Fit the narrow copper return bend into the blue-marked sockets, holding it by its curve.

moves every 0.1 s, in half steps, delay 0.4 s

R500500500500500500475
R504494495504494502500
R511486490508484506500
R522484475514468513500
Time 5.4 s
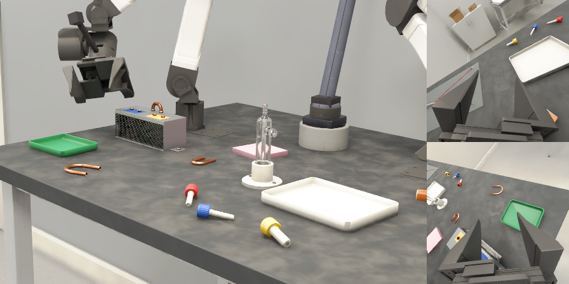C514 R443560586502554416401510504075 L583562494429535439471564571075

R536486459520448520500
R551498448525430527500
R568514445529418528500
R577524451531410534500
R581530460529406537500
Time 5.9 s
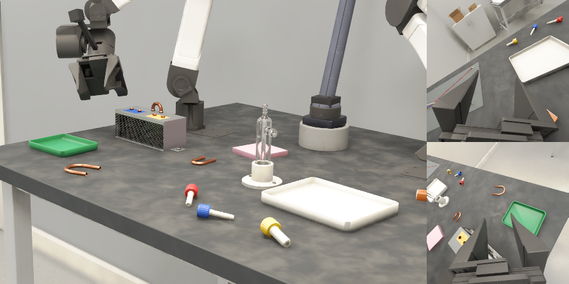C514 R445558583508557418400506494050 L583562494429535439471564571075

R580534468528402541500
R580538472526402540500
R578542478521400540500
R575542483520400539500
R570542490517398540500
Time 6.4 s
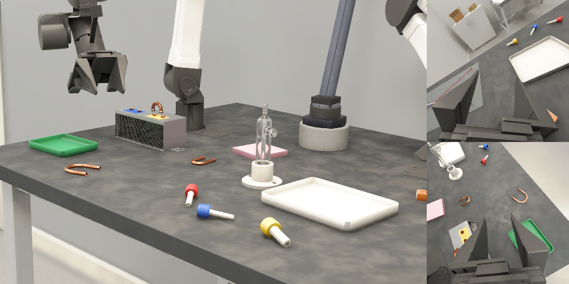C514 R458559571534571438417491446050 L583562494429535439471564571075

R568542495515398540500
R565542496513396539500
R562542499512396538500
R557544499510396537500
R555546500508396536500
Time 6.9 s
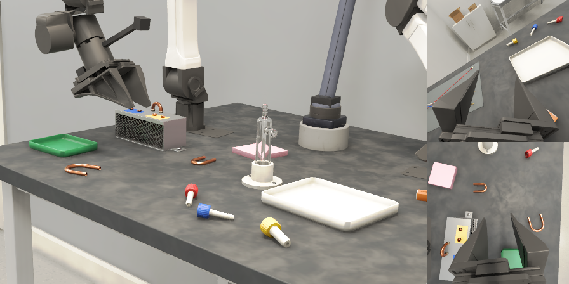C514 R473564564545584468465484408050 L583562494429535439471564571075

R552550497503396537500
R551552494502394536500
R546554490500400535500
R536556483497408531500
R524556486497422527500
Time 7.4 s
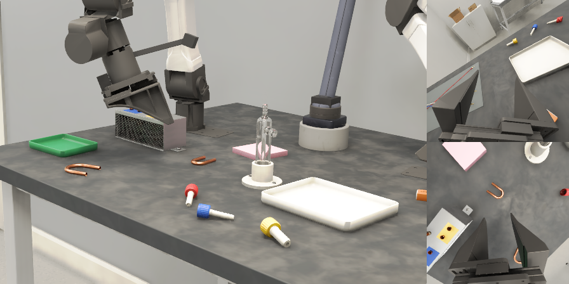C514 R487571561537593496527485405050 L583562494429535439471564571075

R511556494498440523500
R500550500499456517500
R495538502501472513500
R491530500
R492524503
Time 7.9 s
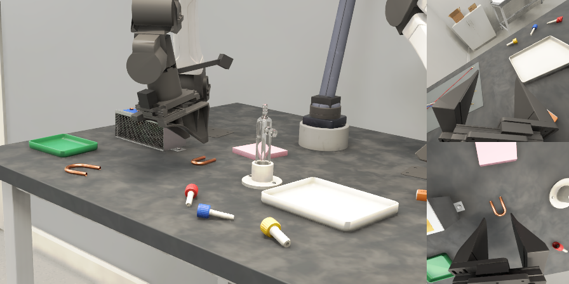C514 R498580561522597512572493431050 L583562494429535439471564571075

hold
hold
hold
R505514504505492498500
R513512506510490493500
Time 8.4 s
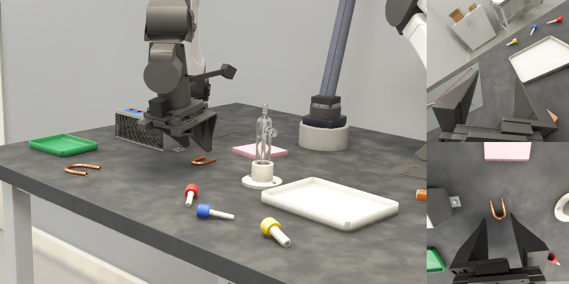C514 R497582560516598513579495439050 L583562494429535439471564571075

R515518505512490492500
R514522502513488490500
R514520498512490492500
R512518497510492491500
R512514497
R512510499508494492500
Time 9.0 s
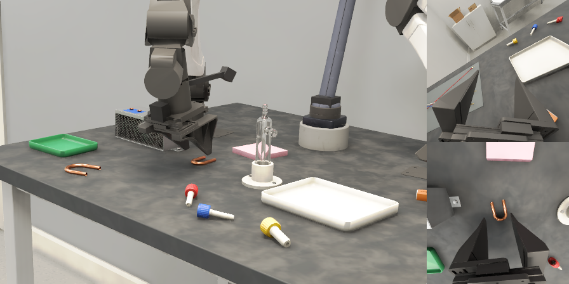C514 R498584561517597517580496440050 L583562494429535439471564571075

R511506500
hold
hold
hold
R512504499504496495496
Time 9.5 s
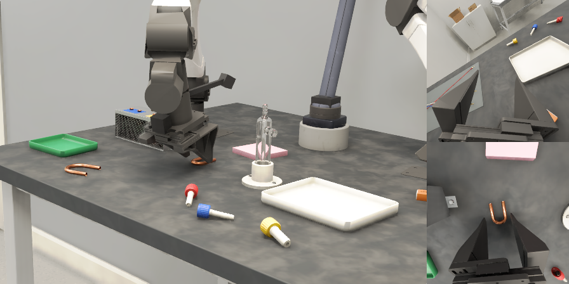C514 R498587561518596521581497442050 L583562494429535439471564571075

R512508499506496496500
R513510499506494496497
R513512499508494497500
R513512501
R511512500506496496500
R506516496505496498500
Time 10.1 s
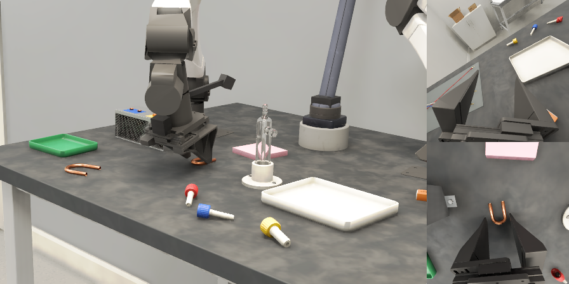C514 R498587560518596521582498442043 L583562494429535439471564571075

R503522493503496499496
hold
R502522495503496499496
hold
R502522495502496501496
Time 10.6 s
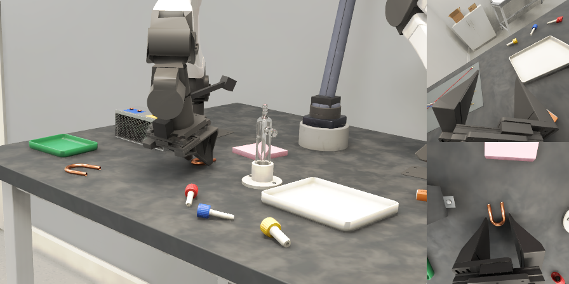C514 R499588560518596523582498443039 L583562494429535439471564571075

hold
R502522495502496501496
hold
R502520496502496501496
R504512500503496497500
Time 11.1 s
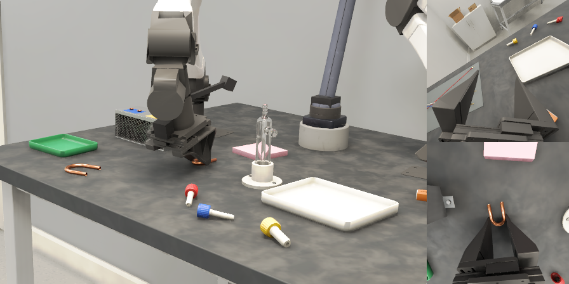C514 R499588560518596523582498443031 L583562494429535439471564571075

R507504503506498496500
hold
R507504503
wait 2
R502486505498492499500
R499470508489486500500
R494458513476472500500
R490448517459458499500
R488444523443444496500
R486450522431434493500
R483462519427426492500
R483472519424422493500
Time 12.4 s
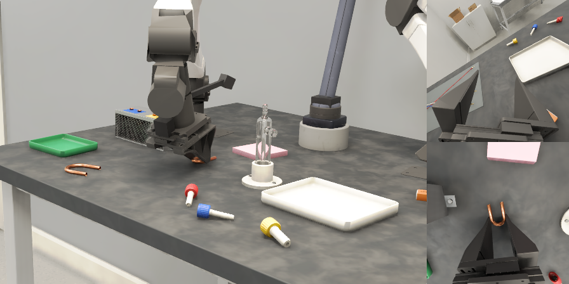C514 R499586561518596521584496447031 L583562494429535439471564571075

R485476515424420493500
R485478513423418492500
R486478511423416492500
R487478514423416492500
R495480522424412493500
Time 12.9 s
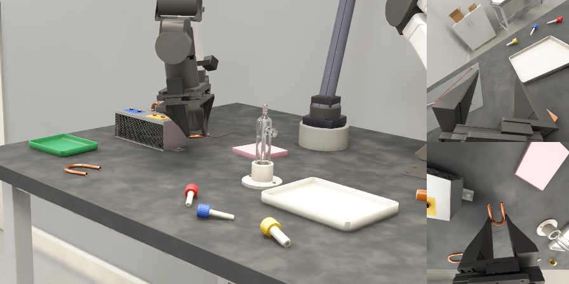C514 R496577569519598490597480488031 L583562494429535439471564571075

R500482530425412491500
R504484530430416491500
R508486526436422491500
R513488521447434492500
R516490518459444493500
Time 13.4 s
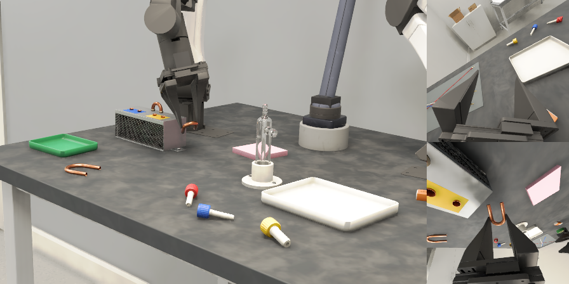C514 R493574576532587463592482536031 L583562494429535439471564571075

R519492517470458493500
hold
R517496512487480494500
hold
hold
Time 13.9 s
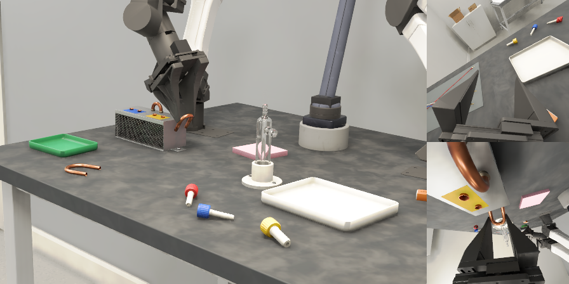C514 R491572579547574452575496566031 L583562494429535439471564571075

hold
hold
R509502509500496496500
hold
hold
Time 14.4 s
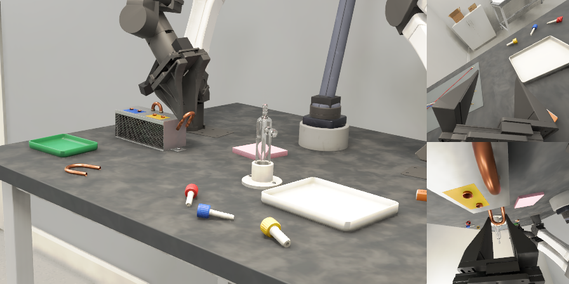C514 R492571579551571452569499572031 L583562494429535439471564571075

R503502512499498497500
R498502514497498501500
R491504520496498505500
R486504522496498509500
R479502528503502517500
R471500531515504524500
R471502531523506528500
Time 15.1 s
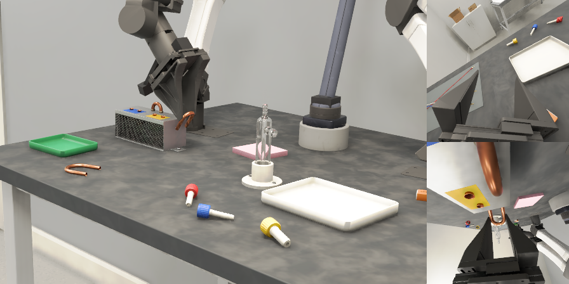C514 R491571579551571451569501572031 L583562494429535439471564571075

R471504531529506528500
R468502532532508532500
R465504535534510533500
R465504535534510533500
R464504537536510533500
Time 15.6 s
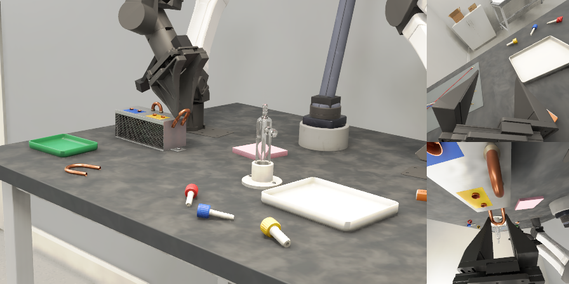C514 R489570581546575452568505573031 L583562494429535439471564571075

R465504539542510538500
R465504539550510546500
R464502541558512557500
R464498541563514565500
R460494541566514573500
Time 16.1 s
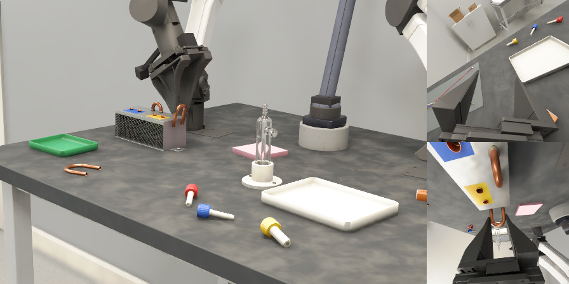C514 R488570583536585461567505574031 L583562494429535439471564571075

R458488540564516577500
R458486536553516567500
R461484529539514555500
R470486513520512538500
R481488498507510523500
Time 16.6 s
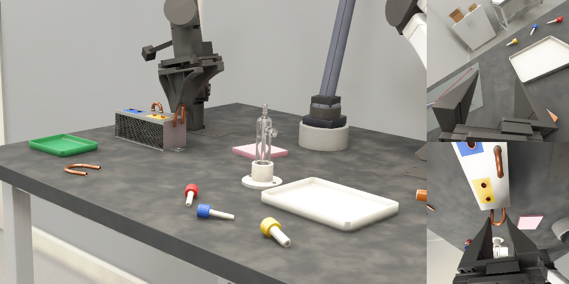C514 R488570583512599488564502577031 L583562494429535439471564571075

R485490493502506516500
R490490493
hold
R491492496500502509500
hold
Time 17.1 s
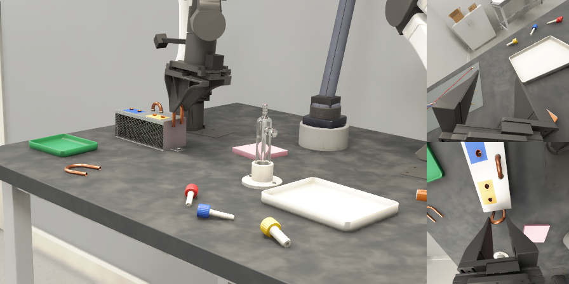C514 R487570583495600499568504574031 L583562494429535439471564571075

R493490497499502506490
R491474490496506505500
R488454482489512504500
R478426479484530502500
R464406482478550501500
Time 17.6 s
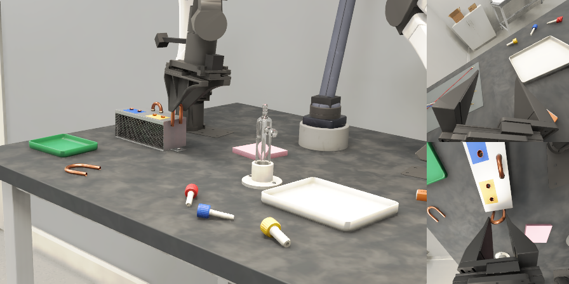C514 R487570583494600499568505573030 L583562494429535439471564571075

R446406502480574500500
R437416524485590500500
R435440548491600500500
R438462565498604499500
R446482572503606499500
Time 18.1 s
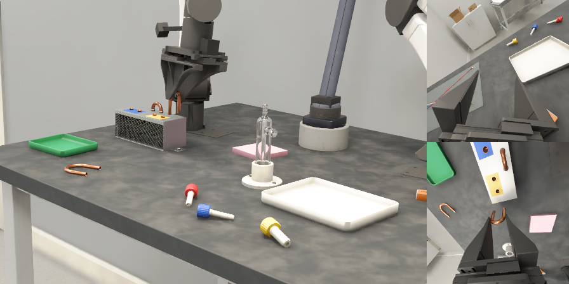C514 R483560578494599491579510560030 L583562494429535439471564571075

R451494575504608500500
R457502573504608500500
R459510572504608500500
R465520568504608500500
R469524560502608501500
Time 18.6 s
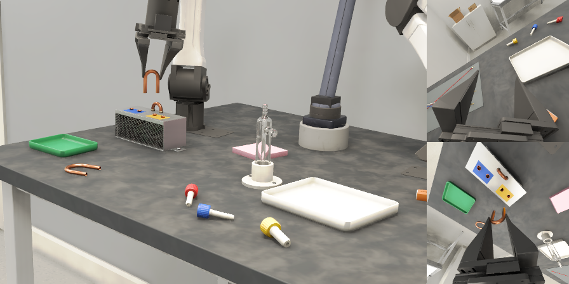C514 R473554585491599492599510512030 L583562494429535439471564571075

R476526555501600503500
R479528547500590504500
R483528538500574504500
R487528529502558505500
R490526517499542506500
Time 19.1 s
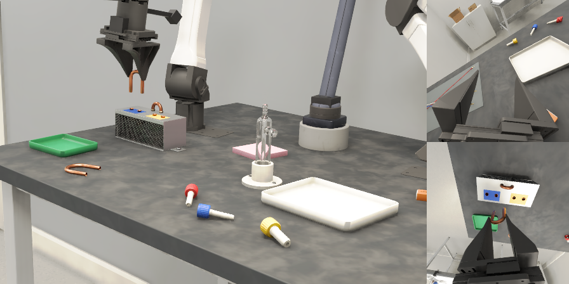C514 R464557597491600501584508447030 L583562494429535439471564571075

R493520510
R494514504
R493508501499510508500
hold
hold
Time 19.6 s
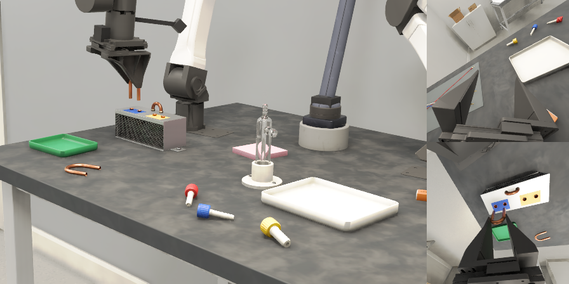C514 R463562603493600506563509422030 L583562494429535439471564571075

hold
R500510500497500503500
R503514497495496498500
R505520498
R504520495
R502520495494496499500
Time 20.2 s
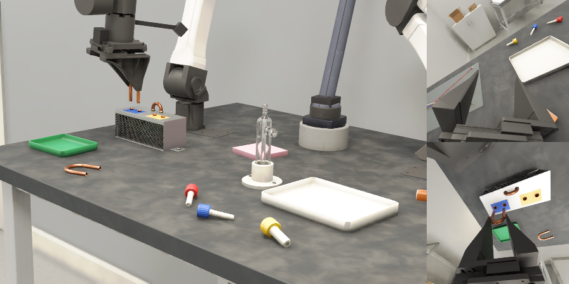C514 R463563602493600505560509421030 L583562494429535439471564571075

R503518493494496499500
R503516493
R503512493
R503512493
hold
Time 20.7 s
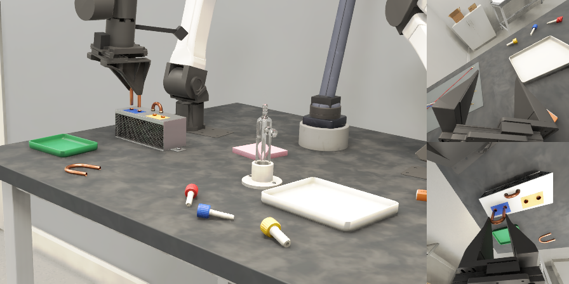C514 R464565603494600506561508421030 L583562494429535439471564571075

R502510495
hold
hold
R504508491493496497500
R505508489
R504508486491496496500
hold
R505510485489496495500
R504510482
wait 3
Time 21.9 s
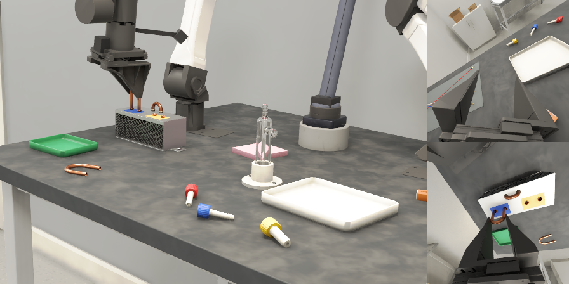C514 R464566602494600505562508422030 L583562494429535439471564571075

hold
R502512490
R502514496493500497500
R503516497
R504520495
R506522496
R506524496495500496500
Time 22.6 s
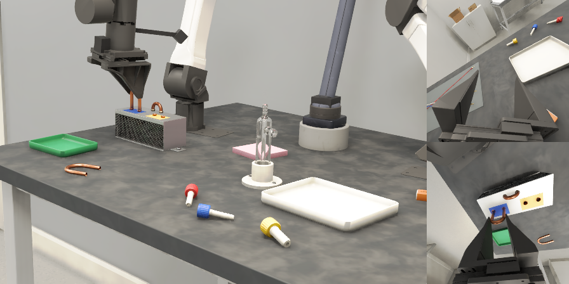C514 R464567602494600504562507422030 L583562494429535439471564571075

R506524496
R506526496
R507530499497500492500
R507534499500500491500
hold
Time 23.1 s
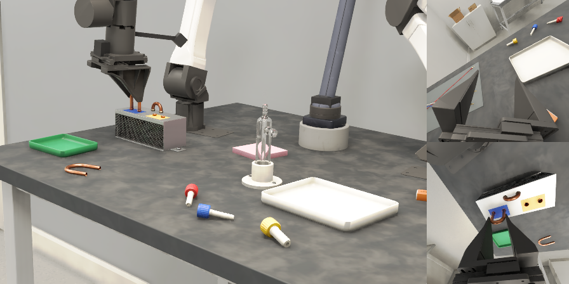C514 R464569602495600503562506422030 L583562494429535439471564571075

hold
R506522501501500494500
R504512500500502496500
R503504499499502497500
R503498499498502499500
R504496500
R504494500
R504492500
hold
hold
R503496499498500499500
R502498501500500500511
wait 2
R502498501
hold
R504490500
R506480501499502502500
R511464505497502501500
R516450507
R523438517
R532434525
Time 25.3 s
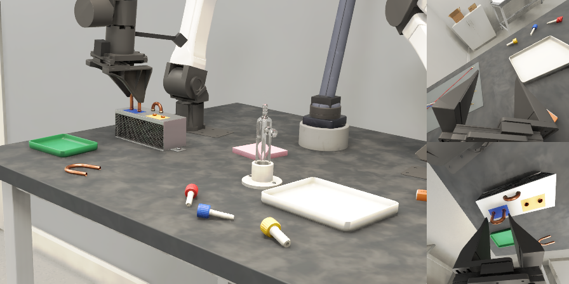C514 R464568603495600504562506422041 L583562494429535439471564571075

R537438534
R539444535500502500500
R532452527497502501500
R525460518494502504500
R516470509493502506500
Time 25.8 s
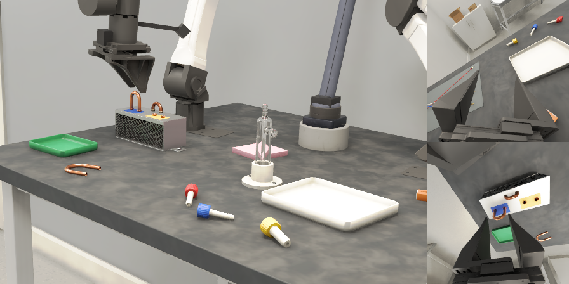C514 R466561604493600502562506422041 L583562494429535439471564571075

R510476502
hold
R503486497
hold
R501488498497500503500
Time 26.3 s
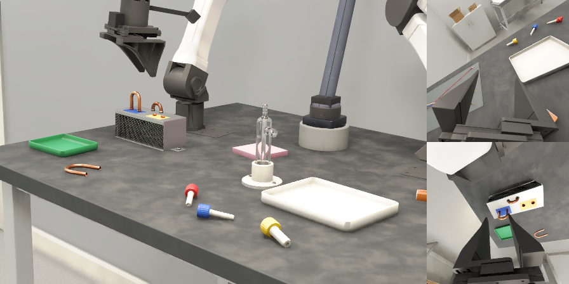C514 R470555608491600500562505422041 L583562494429535439471564571075

hold
hold
hold
hold
hold
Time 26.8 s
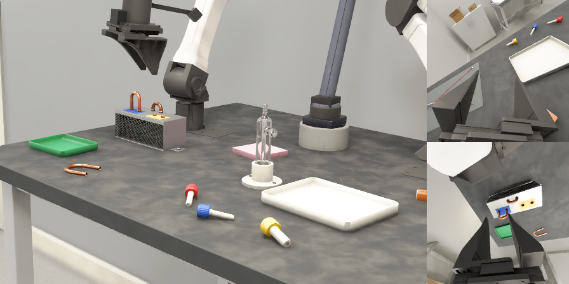C514 R470555608491600500562505421041 L583562494429535439471564571075

hold
hold
hold
hold
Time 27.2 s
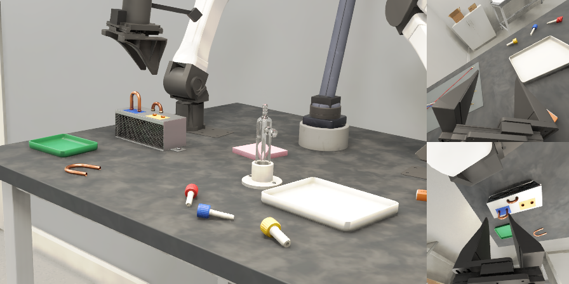C514 R470555608491600500562505421041 L583562494429535439471564571075

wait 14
R503490499
done
